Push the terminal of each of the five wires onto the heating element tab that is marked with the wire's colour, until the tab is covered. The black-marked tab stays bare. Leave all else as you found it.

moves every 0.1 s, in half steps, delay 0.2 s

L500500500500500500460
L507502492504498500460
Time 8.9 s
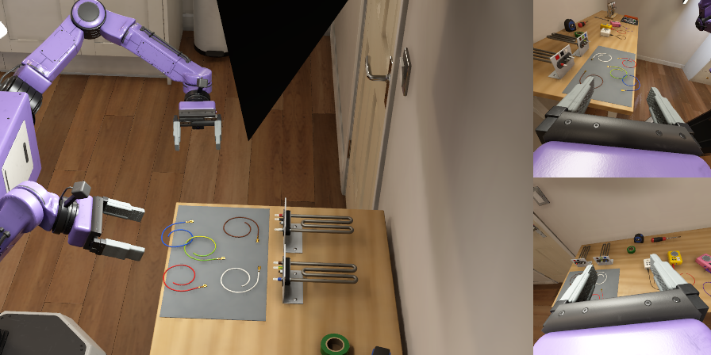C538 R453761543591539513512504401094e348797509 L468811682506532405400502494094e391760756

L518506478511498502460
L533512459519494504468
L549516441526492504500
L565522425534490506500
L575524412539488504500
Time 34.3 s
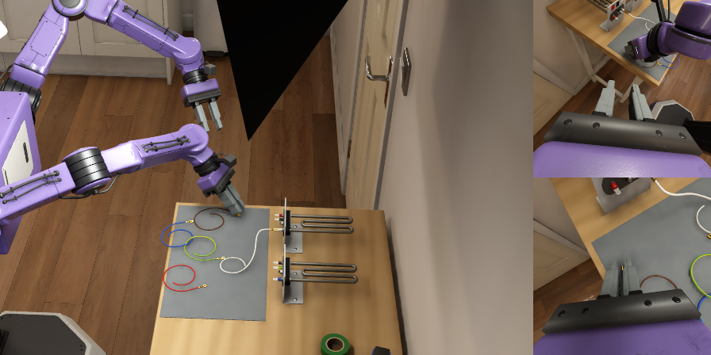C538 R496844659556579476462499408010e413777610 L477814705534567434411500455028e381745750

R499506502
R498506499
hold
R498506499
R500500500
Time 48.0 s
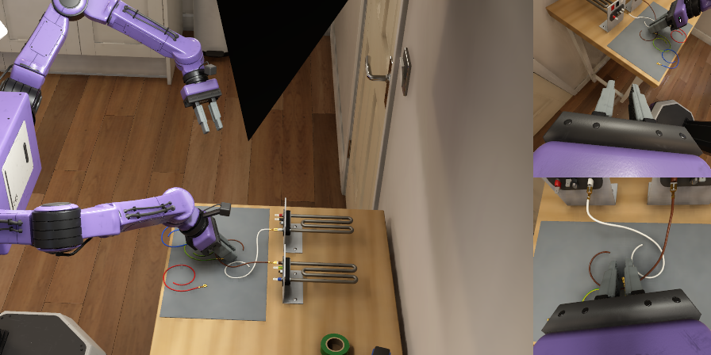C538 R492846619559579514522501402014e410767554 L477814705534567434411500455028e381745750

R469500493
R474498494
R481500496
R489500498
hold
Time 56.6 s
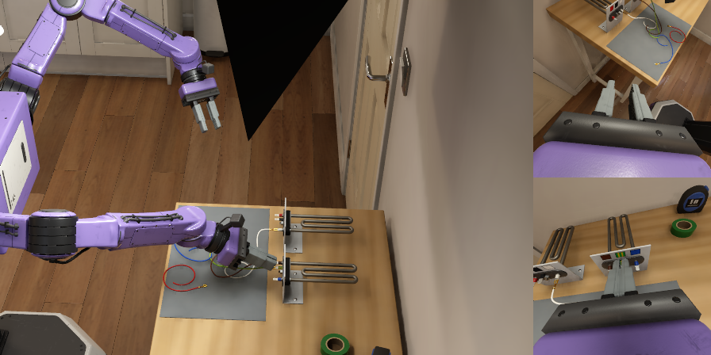C538 R518830596588548498498500400002e410770551 L476813705534567434411501455028e381745750

L507504500
R506506501500500500500
hold
hold
L502502501
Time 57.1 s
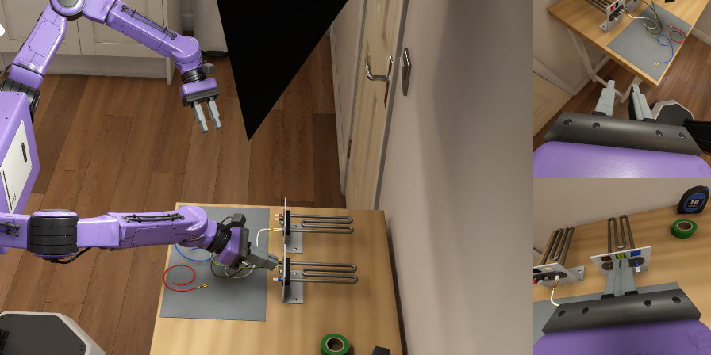C538 R518830596588548498498500400002e410770551 L476814705534567434411501455028e381745750

L502502501
hold
R498502499
R491502499
R491500499
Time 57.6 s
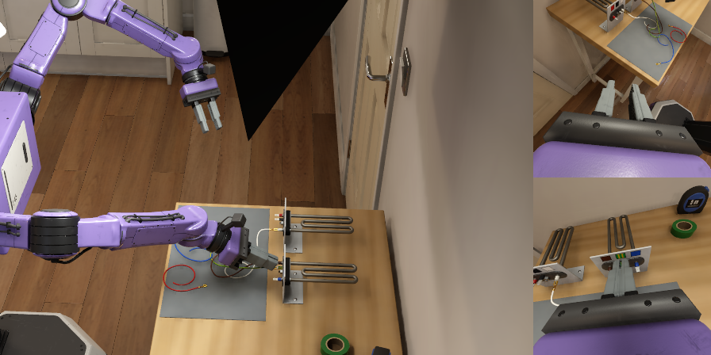C538 R518830596588548497497499400002e410769551 L476814705534567434411500455028e381745750

hold
hold
L497498501
L498498499
R491500499501500503511
R494502499 L497498501
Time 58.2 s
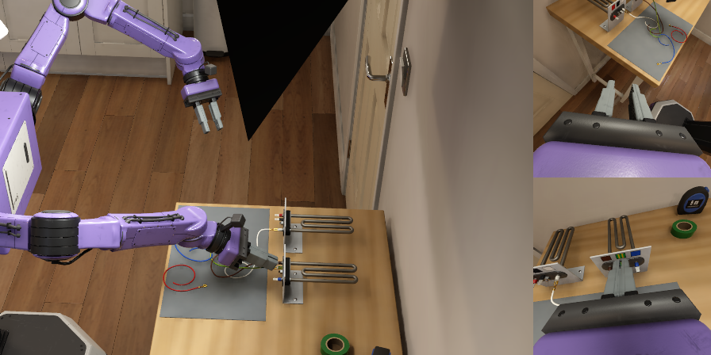C538 R518830596588547498498500400002e409769550 L477814705534567434411500455028e381745750

R501500498
R504494500500500507500 L500500500
R497480501499500518500
R481464509500496528500
R464454523499490537509
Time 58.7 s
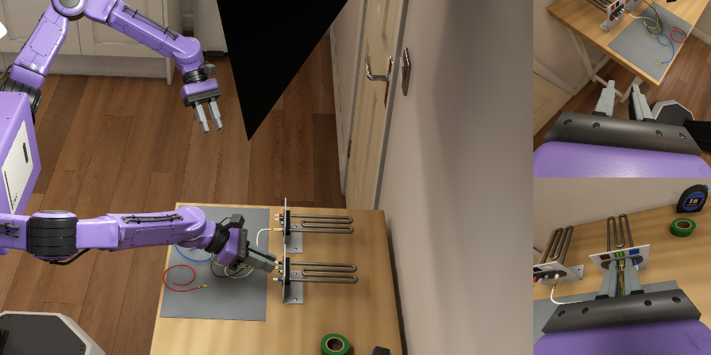C538 R518830596587549498498500400013e409769550 L477814705534567434411500455028e381745750

R446458545499480537500
R434470566499470534500
R425484581499464530500
R421494588498460527500
R418500593498456524500
